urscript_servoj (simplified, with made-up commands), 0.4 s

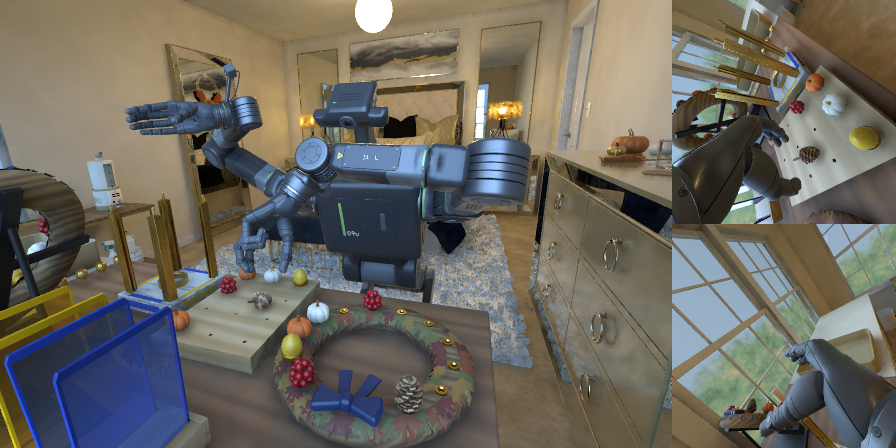R joints 41 114 32 135 60 -92 151, 430 -383 397, 98 2 -18, 5 -99 15, 96, tips 15 -12 123, 21 106 124, 4 106 125, -13 107 122, -28 104 102. L joints 129 15 -86 107 82 -63 4, 490 -100 112, 45 10 -89, -9 99 7, 57, tips 15 -11 124, 23 -83 126, 6 -83 126, -10 -40 66, -22 -39 59. Torso joints 92. Base. Camera 992 247 357, -89 -36 -27, -36 93 -4
right: servoj([0.7186, 1.9952, 0.5569, 2.3633, 1.0515, -1.6104, 2.6350])
right: rq_move(0)
right: set_thumb([0.015, -0.012, 0.123])
right: set_index([0.021, 0.106, 0.124])
right: set_middle([0.004, 0.106, 0.125])
right: set_ring([-0.013, 0.107, 0.122])
right: set_little([-0.028, 0.104, 0.102])
left: servoj([2.2498, 0.2625, -1.5010, 1.8625, 1.4296, -1.0983, 0.0751])
left: rq_move(104)
left: set_thumb([0.015, -0.011, 0.124])
left: set_index([0.023, -0.083, 0.126])
left: set_middle([0.006, -0.083, 0.126])
left: set_ring([-0.010, -0.040, 0.066])
left: set_little([-0.022, -0.039, 0.059])
set_torso([0.092])
set_base([0.000, 0.000, 0.0000])

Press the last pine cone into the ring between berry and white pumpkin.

left: servoj([2.2454, 0.2714, -1.5806, 2.0640, 0.9922, -1.0677, 0.2455])
left: rq_move(103)
left: set_index([0.024, -0.082, 0.126])
left: set_middle([0.006, -0.084, 0.126])
left: set_ring([-0.010, -0.040, 0.067])
left: set_little([-0.022, -0.040, 0.059])
set_base([0.000, 0.000, -0.0001])
